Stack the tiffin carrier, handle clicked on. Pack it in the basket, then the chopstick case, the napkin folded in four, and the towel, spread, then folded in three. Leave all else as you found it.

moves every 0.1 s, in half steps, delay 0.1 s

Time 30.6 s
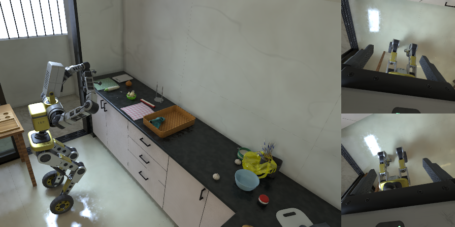C533 R359755679500600500557500418110e379736619 L333763745500600500556500417110e278743777

R500460500e500460500 L500460500e500460500
R500464500e500462500 L500464500e500462500
R500464500e500462500 L500464500e500462500
R500464500e500462500 L500464500e500462500
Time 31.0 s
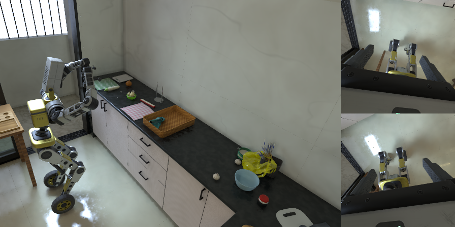C533 R359746679500600500557500418110e379727619 L333754745500600500556500417110e278734777

R500464500e500462500 L500462500e500462500
R500460500e500460500 L500460500e500462500
R500460500e500460500 L500460500e500460500
R500458500e500460500 L500460500e500460500
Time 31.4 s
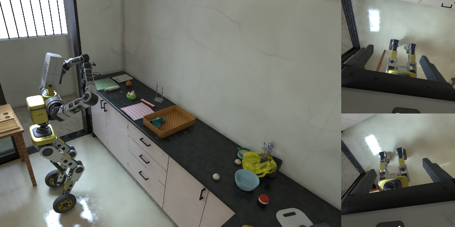C533 R359738679500600500557500417110e379718619 L333745745500600500556500417110e278725777

R500462500e500462500 L500462500e500462500
R500464500e502464500 L500464500e500464500
R500464500e500462500 L500464500e500462500
R500462500e500460500 L500462500e500462500
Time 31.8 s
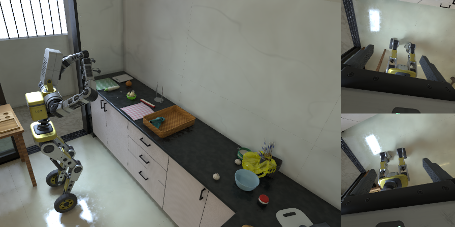C533 R359729679500600500557500418110e379710619 L333737745500600500556500417110e278717777

R500460500e500460500 L500460500e500460500
R500460500e500460500 L500460500e500460500
R500460500e500460500 L500460500e500460500
R500460500e500460500 L500460500e500460500
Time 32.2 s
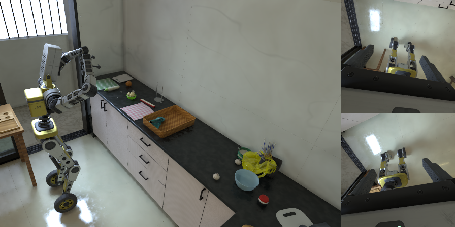C533 R359719679500600500557500418110e379699619 L333727745500600500556500417110e278706777

R500462500e500462500 L500462500e500460500
R500468500e502464498 L500468500e500464502
R500476500e504468496 L500476500e498470504
R500486500e502480498 L500486500e500480502
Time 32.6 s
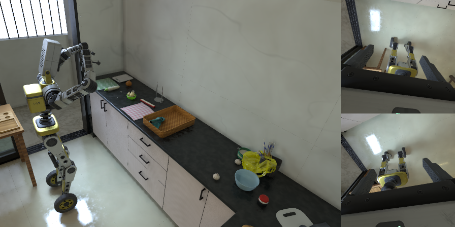C533 R359712679500600500557500418110e379691618 L333720745500600500556500417110e278698778

L500494500
hold
hold
L500498500
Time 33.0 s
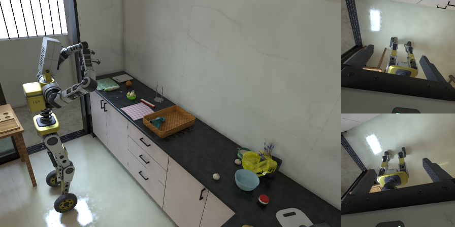C533 R359712679500600500556500417110e379690618 L333720745500600500556500417110e278697778

hold
hold
hold
hold
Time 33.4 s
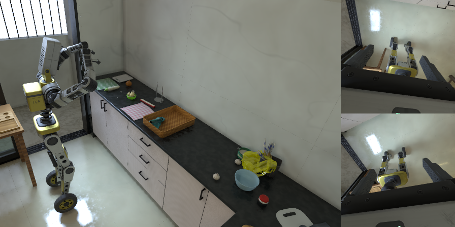C533 R359712679500600500557500418110e379690618 L333720745500600500556500417110e278697778

L500500498
L503502494496498498500
L505504489492496497500
L508504483488494497500
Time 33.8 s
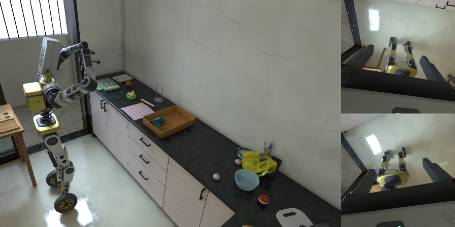C533 R359712679500600500557500418110e379690618 L334720744501600498557498418110e278698778

L513506475487492494500e498502502
L513508469483490494500e496502504
L514506465479488494500e496504504
L517504460475486493500e495506506
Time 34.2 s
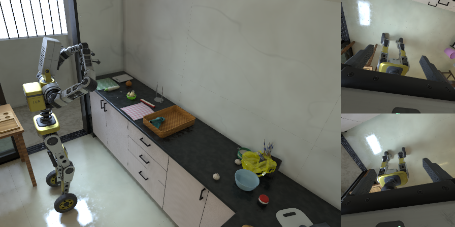C533 R359712679500600500557500418110e379690618 L336721738505599487562486423110e278698778

L519502454471482493500e495508506
L520500448466480494500e495510506
L520496444462478496500e495510506
L520490442458474499500e495510508
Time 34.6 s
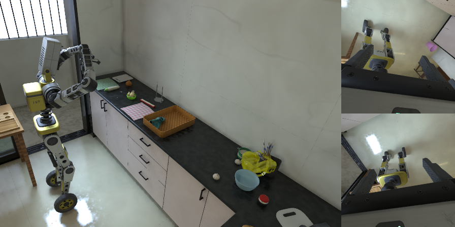C533 R359712679500600500557500417110e379690618 L340722727513593466571467437110e277700779

L521484440456472501500e495512508
L523476438451470503500e495514508
L525468440445468506500e491514509
L524460442441466510500e491514509
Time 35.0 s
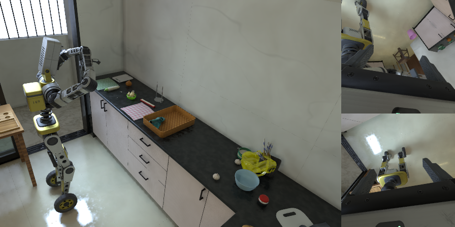C533 R359712679500600500557500418110e379690618 L346716712523573436583451474110e275703781

L526454449438464515500e491516509
L529448457435462521500e491518509
L534440469431462525500e491518509
L536436482427460526500e489518509
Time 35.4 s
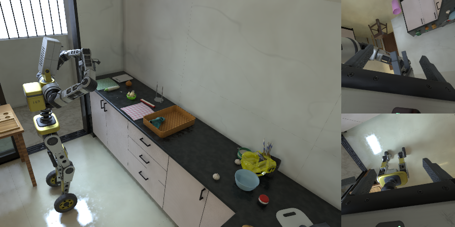C533 R359712679500600500557500417110e379690618 L351707703534546418591460516110e274706783

L541436494424460532500e489518509
L545440509421462538500e491520509
L551446526419460541500e491516507
L556456538414460547500
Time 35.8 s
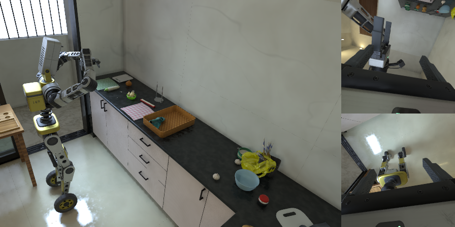C533 R359712679500600500557500418110e379690618 L361693704553508416584506553110e272709785

L559472551410462550500
L563492565408462554500
L564512575405462558500
L563534583403462560500
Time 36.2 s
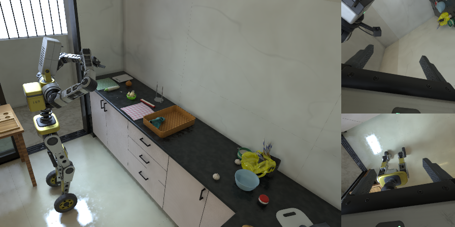C533 R359712679500600500557500418110e379690618 L374689716578484439552572546110e271712786

L557558589403460558500e506518503
L546580594405456556500e504514502
L532596596406452554500e502512502
L516612594406446552500e504508500
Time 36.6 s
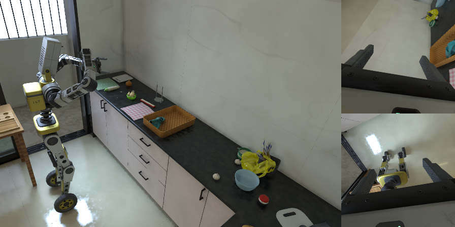C533 R359712679500600500557500418110e379690618 L385703735597492478506599488110e272716786

L500620591408442550500e504506500
L487614581411442543500e506502499
L476602570418440533500e506498499
L469590559425440526500e508496497
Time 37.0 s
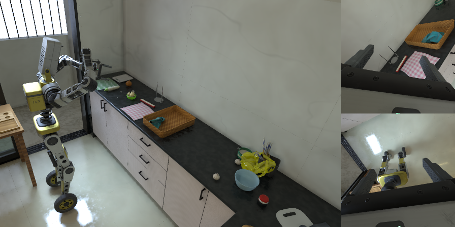C533 R359712679500600500557500418110e379690618 L385728754596525515494567426110e272718787

L462578552431440521500e506494497
L457570546438438517500e506490497
L453564539446438514500e508492497
L450558535452438513500e508494497
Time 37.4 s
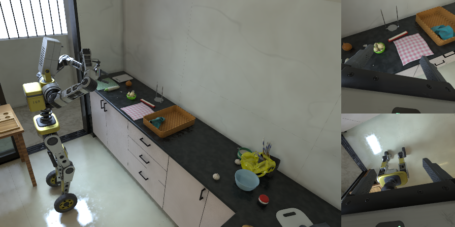C533 R359712679500600500557500418110e379690618 L376745765578551536527525407110e274717786

L444554530457438511500e506494497
L443546526465440510500e508498497
L443540522471442509500e508498497
L444536518475444507500e506494497
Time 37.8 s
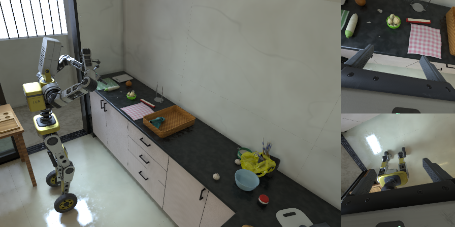C533 R359712679500600500557500418110e379690618 L364756771553570548566502425110e275716786

L444530514479446506500e506496497
L447524510485450504500e504496498
L449520508489454505500e506494497
L453514507491458505500e502492498
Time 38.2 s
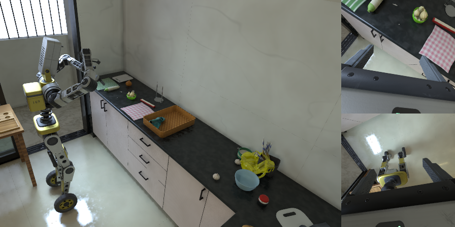C533 R359712679500600500557500418110e379690618 L352763774529579554590497456110e276715785

L457510505493464505500
L463508504496468504500
L467506504498472504500
L472504503500476504500
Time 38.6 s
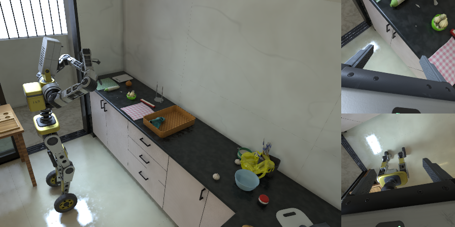C533 R359712679500600500557500418110e379690618 L343765775512582556598498482110e277715785

L478504502500480502500e502494498
L484502500500486502500
L488500501500490502500
hold
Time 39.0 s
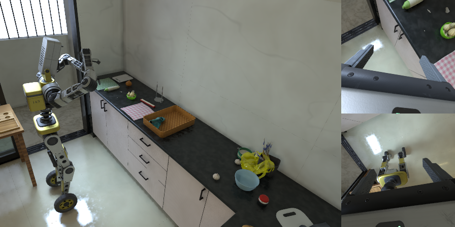C533 R359712679500600500557500418110e379690618 L338765776503582557600500496110e277714785

L498500500500498500500
L500500500
hold
hold
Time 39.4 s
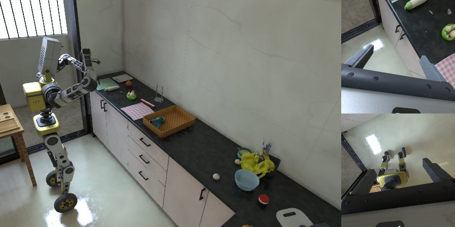C533 R359712679500600500557500418110e379690618 L337766776502582557600500497110e277714784

hold
hold
hold
R498500502500500502500
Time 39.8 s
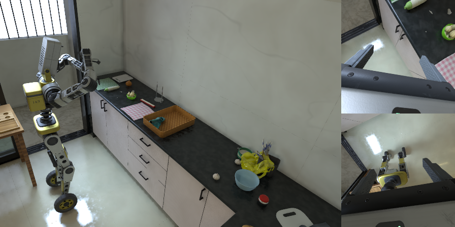C533 R359712679500600500557500418110e379690618 L338766776502582557600500497110e277714784

R494504503501502506500
R489508507505506511500
R483510510506508515500
R476510515508512521500
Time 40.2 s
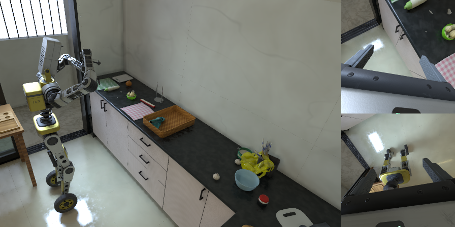C533 R357713680494600502554505416110e380691618 L338766776502582557600500497110e277714784

R470512519509516527500
R466512520509518531500
R462508520508520537500e516532498
R455502523507524545500e519538496
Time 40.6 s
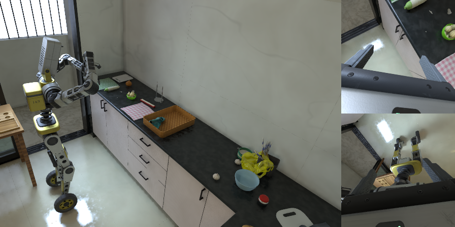C533 R350715684474596510541520411110e382695617 L338766776502582557600500497110e277714784

R453496525504530551500e517540494
R451488525500534556500e515540488
R453480527497536564500e515544488
R457468527492538570500e516548486
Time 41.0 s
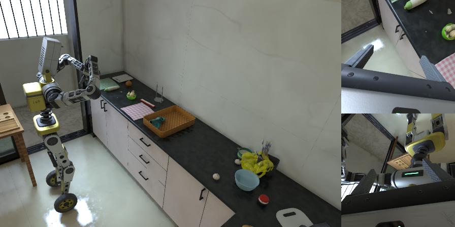C533 R339714689443579522508532406110e385703616 L338766776502582557600500497110e277714784

R465458528488540573500e514548485
R474450533482542576500e512548485
R484444536475542582500e508544483
R498440540471542585500e506544485
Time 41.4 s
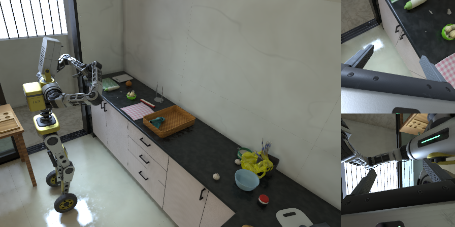C533 R332704696417542538464512407110e388713613 L338766776502582557600500497110e277714784

R511440543465540585500e505542489
R523444549460536586500e505538494
R532450554460534586500e503530494
R540460557458532586500e502528498
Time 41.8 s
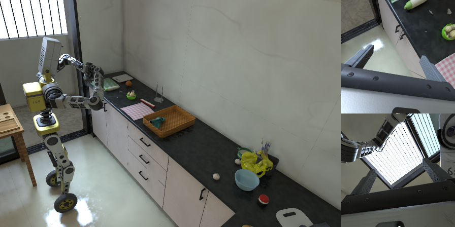C533 R335691706418500557448458425110e389722610 L338766776502582557600500497110e277714784

R544468557456530586500e502522500
R546474557458526586500e502514504
R550482558462524586500e503514510
R552492556464522589500e502510516
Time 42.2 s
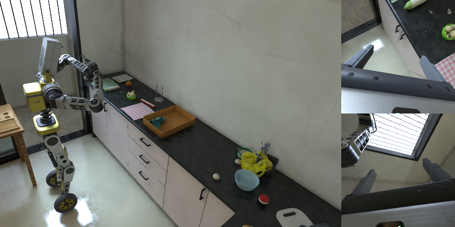C533 R345685719441475577479413455110e390726611 L338766776502582557600500497110e277714784

R555500550466520589500e502506514
R559510545470520589500e502510516
R560514537476520592500e502508516 Le500498500
R561524529480520592500e502508514
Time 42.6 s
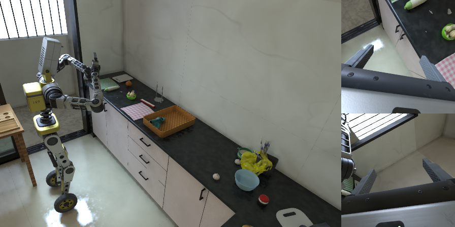C533 R358685730475466591537410477110e391728614 L338765776502582557600500497110e277714784

R564530521486522591500e502506516 Le498496500
R565538515490522589500e502508514
R564548507494524590500e502508518
R564554499498528588500e502504516
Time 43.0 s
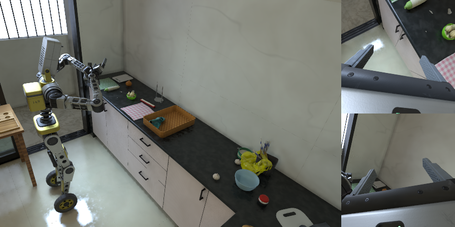C533 R373694734517473595587459473110e391731618 L338766776502582557600500497110e277713784

R569564496499530584500e502500516
R571572492499534580500e502496518
R578584484495542578500e500490520 Le500500500
R583598477490548575500e500482520 Le500502500
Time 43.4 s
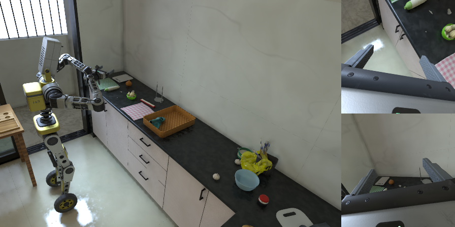C533 R386708732548491588588508453110e391731621 L338765776502582557600500497110e277713784

R586608469482554570500e500476520
R581608459475558562500e500468520
R570596449472554551500e496464522
R556580446471550541500e496464516
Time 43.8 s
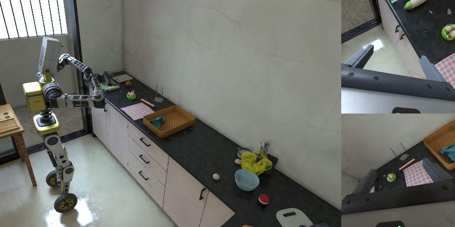C533 R404731725573533560550535421110e391726625 L338765776502582557600500497110e277713784

R545564443472544535500e494464515
R534548443474540531500e495466511
R524538444477536530500e495472510
R518528446477534526500e493468511
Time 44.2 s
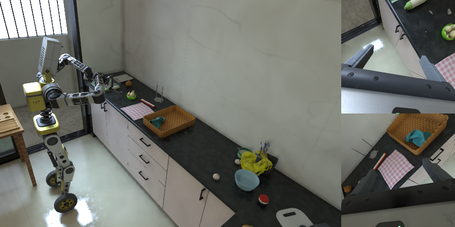C533 R413744712575561526513525404110e390718628 L338765776502582557600500497110e277714784

R512520449479532524500e493472509
R507514454484528520500e493474507
R503510458486524519500e495480506
R500504464488522515500e495482506
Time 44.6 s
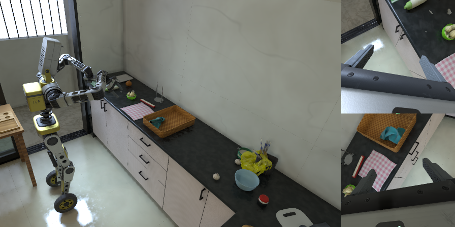C533 R416748702566575500487512402110e389712630 L338765776502582557600500497110e277714784

R499502470491518513500e495484506
R499500474491516511500e496486504
R498500480493512509500e496490504
R498498486495510506500e496490502
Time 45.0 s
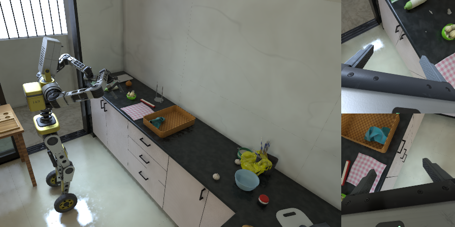C533 R415748695557581486473502404110e388709631 L338766776502582557600500497110e277713784

R499498492498506504500
hold
hold
hold
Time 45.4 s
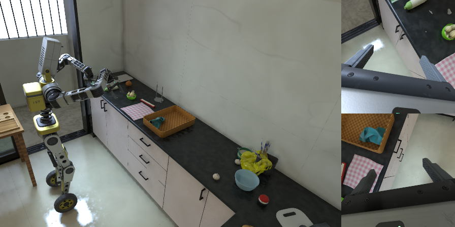C533 R415748694555582483470500405110e387708631 L338766776502582557600500497110e277714784

hold
hold
hold
hold
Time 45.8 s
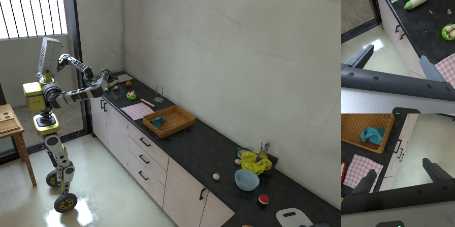C533 R415748694555582483470500405110e387708631 L338766776502582557600500497110e277714784

hold
hold
hold
hold
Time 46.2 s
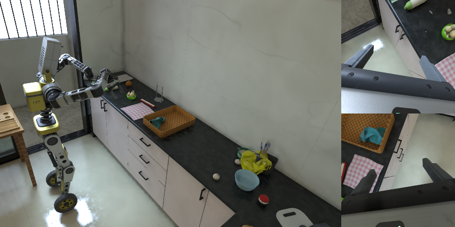C533 R415748694555582483470500405110e387708631 L338766776502582557600500497110e277714784

hold
hold
hold
hold
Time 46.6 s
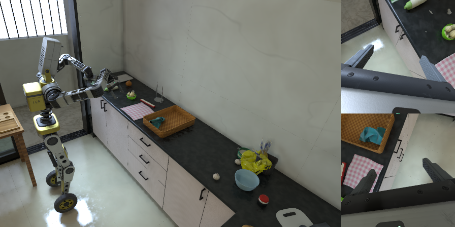C533 R415748694555582483470500405110e387708631 L338766776502582557600500497110e277714784

hold
hold
hold
hold
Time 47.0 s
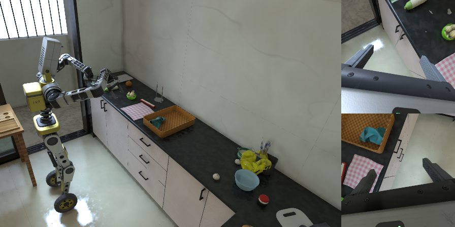C533 R415748694555582483470500405110e387708631 L338766776502582557600500497110e277714784

hold
hold
hold
hold
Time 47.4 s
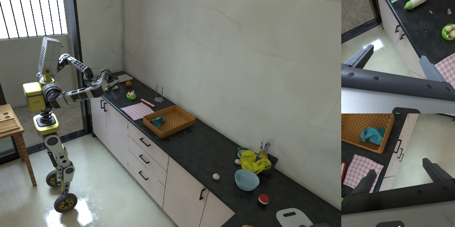C533 R415748694555582483470500405110e387708631 L338766776502582557600500497110e277714784

hold
hold
hold
hold
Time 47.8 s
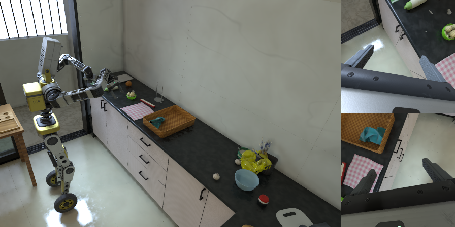C533 R415748694555582483470500405110e387708631 L338766776502582557600500497110e277714784

hold
hold
hold
hold
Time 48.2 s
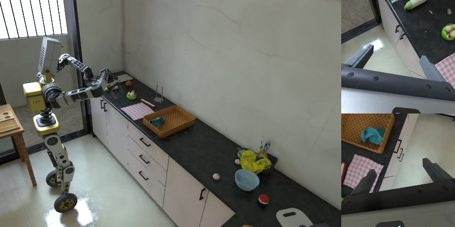C533 R415748694555582483470500405110e387708631 L338766776502582557600500497110e277714784

hold
hold
hold
hold
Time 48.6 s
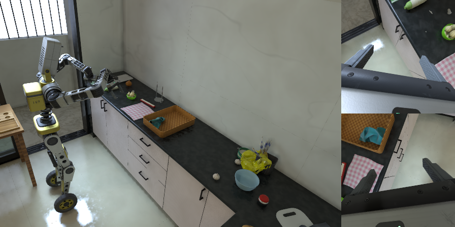C533 R415748694555582483470500405110e387708631 L338766776502582557600500497110e277714784

hold
hold
hold
hold
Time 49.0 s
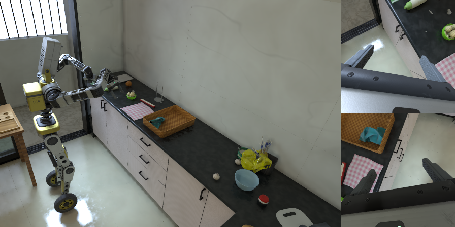C533 R415748694555582483470500405110e387708631 L338766776502582557600500497110e277714784

hold
hold
hold
hold
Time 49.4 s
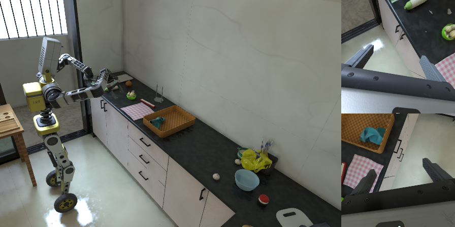C533 R415748694555582483470500405110e387708631 L338766776502582557600500497110e277714784

hold
hold
hold
hold
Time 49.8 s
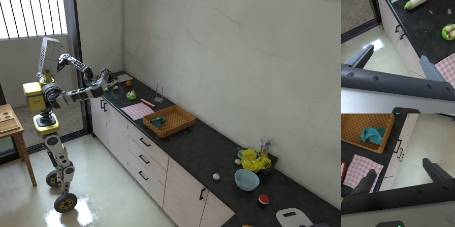C533 R415748694555582483470500405110e387708631 L338766776502582557600500497110e277714784

hold
hold
hold
hold
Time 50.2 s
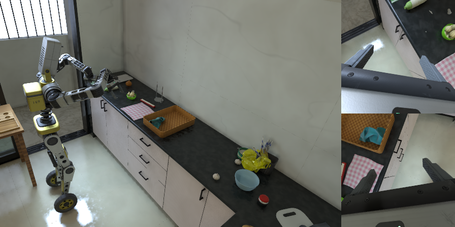C533 R415748694555582483470500405110e387708631 L338766776502582557600500497110e277714784

hold
hold
hold
hold
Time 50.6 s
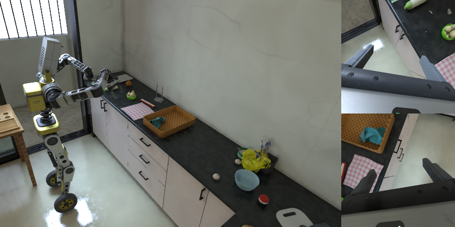C533 R415748694555582483470500405110e387708631 L338766776502582557600500497110e277714784

hold
hold
hold
hold
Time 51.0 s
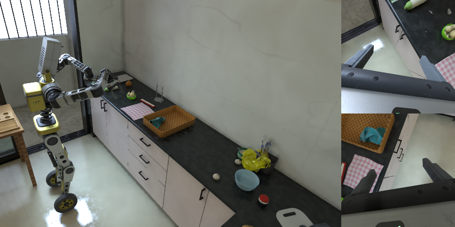C533 R415748694555582483470500405110e387708631 L338766776502582557600500497110e277714784

hold
hold
hold
hold
